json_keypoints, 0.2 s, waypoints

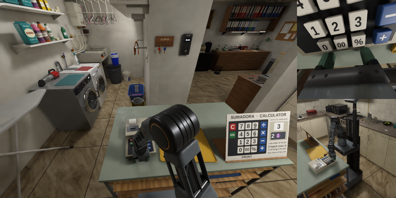R 352 176 21, -1 0 -100, 6 -100 0, 70. Base. Camera 26 159 702, 82 -7 -57, -9 -100 0
{"arm": {"points": [354.0, 176.6, 141.1, 349.5, 220.9, 20.9, 355.3, 131.0, 21.3]}, "base": [0.0, 0.0, 0.000]}

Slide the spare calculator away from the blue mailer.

{"arm": {"points": [372.8, 177.0, 141.1, 369.7, 221.4, 20.9, 374.8, 131.3, 21.3]}, "base": [-0.5, 0.0, 0.002]}
